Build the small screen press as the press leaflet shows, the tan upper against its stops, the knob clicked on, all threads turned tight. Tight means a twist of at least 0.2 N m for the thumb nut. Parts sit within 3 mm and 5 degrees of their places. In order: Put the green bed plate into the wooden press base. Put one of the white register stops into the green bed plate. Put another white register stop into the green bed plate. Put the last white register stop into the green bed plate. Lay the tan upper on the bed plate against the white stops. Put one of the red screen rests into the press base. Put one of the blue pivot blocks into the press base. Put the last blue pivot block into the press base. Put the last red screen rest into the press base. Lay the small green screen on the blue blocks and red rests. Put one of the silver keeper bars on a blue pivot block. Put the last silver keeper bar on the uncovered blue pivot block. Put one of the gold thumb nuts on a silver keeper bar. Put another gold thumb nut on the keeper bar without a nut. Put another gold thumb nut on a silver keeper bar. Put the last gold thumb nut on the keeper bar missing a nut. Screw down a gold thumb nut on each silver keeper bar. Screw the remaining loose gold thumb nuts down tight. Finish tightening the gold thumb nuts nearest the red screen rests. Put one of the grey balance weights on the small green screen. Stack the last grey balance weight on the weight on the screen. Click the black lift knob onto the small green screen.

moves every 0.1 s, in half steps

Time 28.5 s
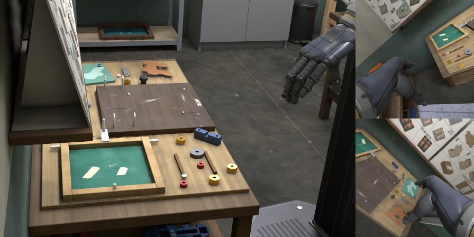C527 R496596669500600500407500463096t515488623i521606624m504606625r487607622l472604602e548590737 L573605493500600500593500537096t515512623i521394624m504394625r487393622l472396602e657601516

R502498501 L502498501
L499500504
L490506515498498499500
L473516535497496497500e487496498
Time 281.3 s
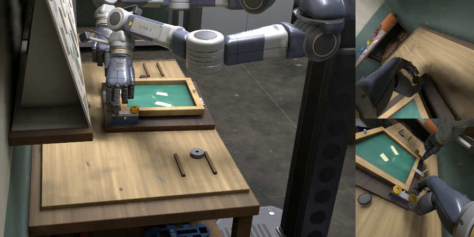C527 R456662645500600500510500400029t515525625i523569625m506569625r490540566l479539559e509619719 L466662580500600500497500600029t515475624i524431626m506431626r490460566l478461560e524610556

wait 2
Rt500506500i500495500m500495500 Lt500495500i500506500m500506500
R503498497502502499500 L502498499500502500500
R503498497502504499500t500506500i500495500m500495500 L502498499500504500500t500495500i500507500m500506500
R504498499500506500500t500501500i500495500m500494500 L501498498500506500500t500495500i500502500m500506500
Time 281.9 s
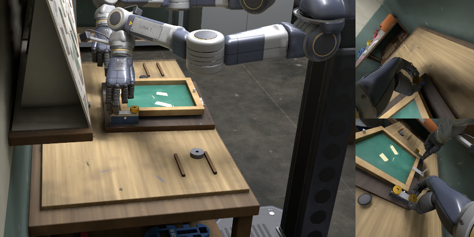C527 R456662645500600500508500400021t515528625i523564625m506564626r490540566l479539559e509618719 L465662580500600500499500600020t515472625i524436626m506436626r490460566l478461560e524610556

R504498499500514500500i500495500e505496509 L502498499500514500500t500494498i499505498m500504498
R502500499500526500500t501508498i500498499m500497499 L502498499500526500500t502482494i498509497m499508496r500500497l500499498
R502500499500544500500t502521493i499494497m500493496r500501498l500500499 L502498499500546500500t502478492i498512496m499510495l501500497
R502500501501562502500t504531488i498488495m499489493r500500497l501500497e523488537 L502498499500562500500r500500497l501499497e520490448
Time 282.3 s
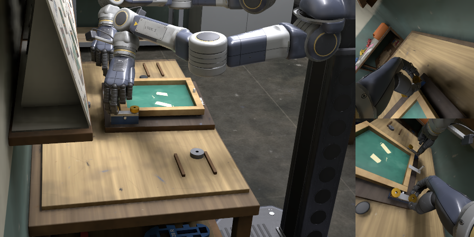C527 R456662645501600500487500401018t514529625i524563625m506562626r490540565l479539559e512618723 L465662580500600500520500598016t516470624i524438625m505438625r490460564l479461558e526609551

R504498499501568502500t505533487i498485495m499486493 L501498498500568500500t501479493m500511496r500500497l501499498
R503496497500564500500r500500497l501501497 L501498498501564502500i498511496m500511495r500500497l501500498
R501496498498540501500t506530488i497485495r500500497 L501498498501540502500t501478492r500500497l500500498
R503496497498514501500l500500498 Lt502476491i498512496m500511495r500500497l500500498
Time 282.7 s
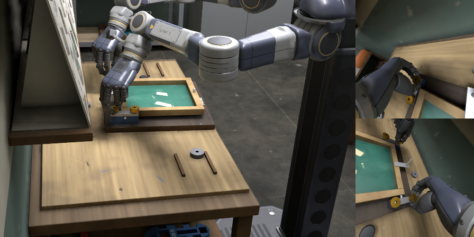C527 R456662645500600500447500415016t513531624i524562625m506562625r491540561l479540555e516614729 L465662580500600500559500581016t516470624i524439625m505439625r490460561l479460555e531608541

Rt507531487r500500497l500500498 Lt502474490i497513496m500512495l500500498
Lt502471488i497514495m500513494r500499497l500499498
R501496498500506500500r499501497l500501498e498492499 L501496498500504500500t502470488m500514494l500499498
R501498498502532499500e498474501 L501498498500532500500e513490473
